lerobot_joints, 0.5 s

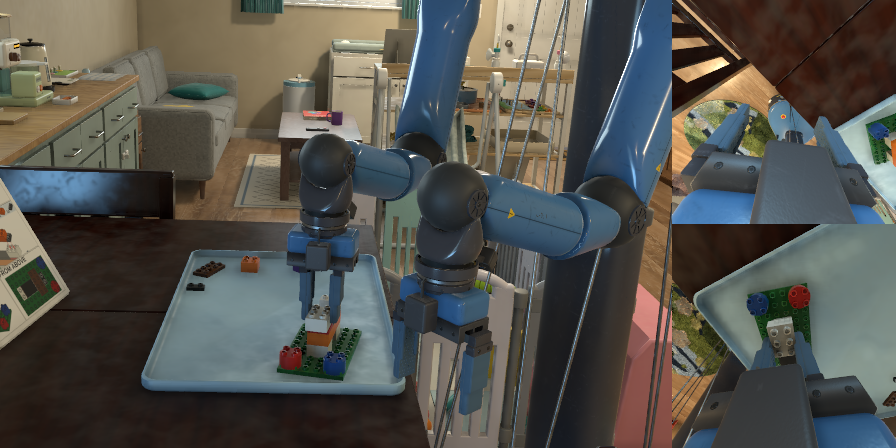R joints -21 13 94 0 -107 -18, 483 -61 78, 0 0 -100, 64 -77 0, 30. L joints 0 17 91 0 -109 0, 536 217 100, 0 0 -100, 0 -100 0, 94. Torso joints 843. Base. Camera 1182 784 547, -62 -73 -29, -77 64 4
{"right_j1.pos": -21.1, "right_j2.pos": 12.9, "right_j3.pos": 93.7, "right_j4.pos": 0.0, "right_j5.pos": -106.6, "right_j6.pos": -18.4, "right_grip.pos": 32, "left_j1.pos": 0.2, "left_j2.pos": 17.3, "left_j3.pos": 91.3, "left_j4.pos": 0.0, "left_j5.pos": -108.7, "left_j6.pos": -0.2, "left_grip.pos": 100, "t1.pos": 843.0, "forward.pos": 0.0, "left.pos": 0.0, "turn_left.pos": 0.0}

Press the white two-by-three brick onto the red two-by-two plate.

{"right_j1.pos": -21.0, "right_j2.pos": 12.8, "right_j3.pos": 92.6, "right_j4.pos": 0.0, "right_j5.pos": -105.4, "right_j6.pos": -18.4, "right_grip.pos": 20, "left_j1.pos": 0.3, "left_j2.pos": 17.5, "left_j3.pos": 91.1, "left_j4.pos": 0.1, "left_j5.pos": -108.7, "left_j6.pos": -0.2, "left_grip.pos": 100, "t1.pos": 842.8, "forward.pos": 0.2, "left.pos": 0.1, "turn_left.pos": 0.0}
